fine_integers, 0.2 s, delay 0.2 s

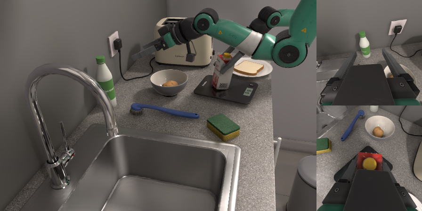R 293 -14 105, 63 34 -70, 47 -88 0, 54. L 535 159 222, 88 -7 -47, -7 -100 0, 80. Base. Camera 193 984 577, 28 -79 -54, -95 -30 -6
29262,-1414,10535,-26465,-6603,-11189,5442,53500,15858,22180,26557,-1000,16020,8000,0,0,0

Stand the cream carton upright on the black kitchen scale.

29181,-1367,10044,-26529,-6686,-11053,5292,53501,15857,22185,26556,-1001,16018,8000,0,4,0
